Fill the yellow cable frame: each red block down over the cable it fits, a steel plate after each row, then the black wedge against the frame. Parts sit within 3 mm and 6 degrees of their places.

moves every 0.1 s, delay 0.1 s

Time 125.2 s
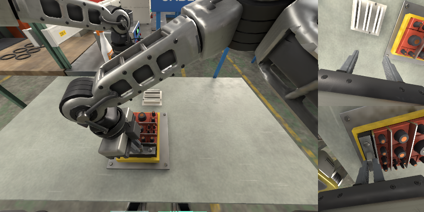C548 R483587284525597500501500600012e534506302 L470574350500600500499500400060e421501300 E500549

hold
hold
R500500500500500500510
R500500500500500500506
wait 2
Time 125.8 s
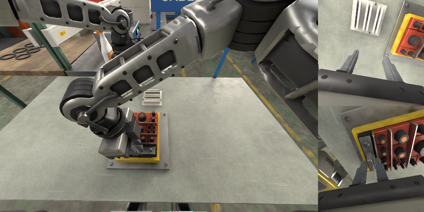C548 R483587284524597500501500600022e534506302 L470574350500600500499500400060e421501300 E500549

hold
hold
R500498500
R500495500
R500491500
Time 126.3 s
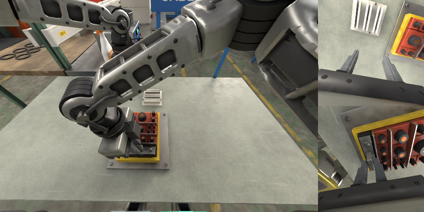C548 R483586284525597500501500600018e534506302 L470574350500600500499500400060e421501300 E500549

R501488500
R507487500
R515486501
R528487504500500502500
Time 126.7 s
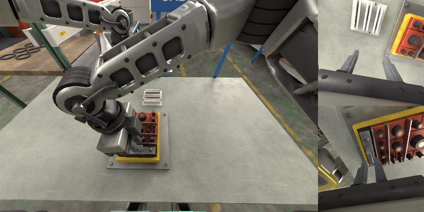C548 R486580284524597500501500600018e538503302 L470574350500600500499500400060e421501300 E500549

R540490505500500504540
R547493505500500506540
R547494505500500507522
R547494505500500507500e566497490
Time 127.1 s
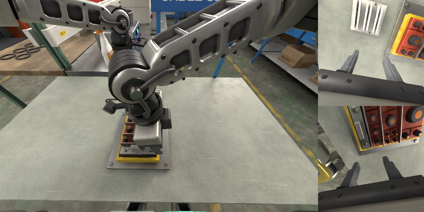C548 R502577286517599500501499600060e556500303 L470574350501600500499500400060e421501300 E500549

R547495505500500507500e566500483
R545495505500500507500e565505478
R540495505500500507500e560509474
R530497503499500505500
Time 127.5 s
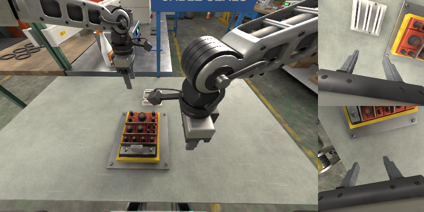C548 R522575289505600500501499600060e585500296 L470574350501600500499500400060e420501300 E500549

R519498502500500504500
R509499501
hold
hold
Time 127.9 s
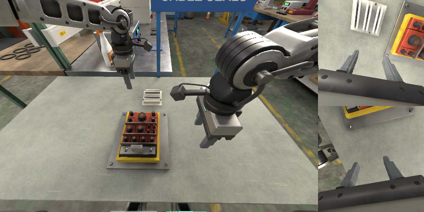C548 R530574289500600500501500600060e600504288 L470574350500600500499500400060e420501300 E500549

hold
hold
hold
hold
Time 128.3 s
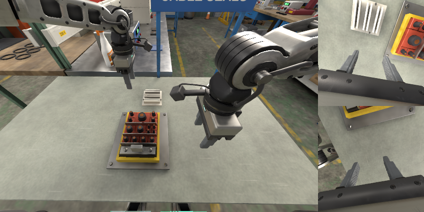C548 R530574289500600500501500600060e600504288 L470574350500600500499500400060e421501300 E500549

hold
hold
hold
hold
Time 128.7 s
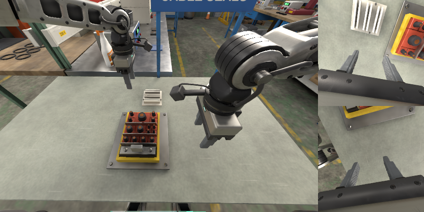C548 R530574289501600500501500600060e600504288 L470574350500600500499500400060e421501300 E500549

done
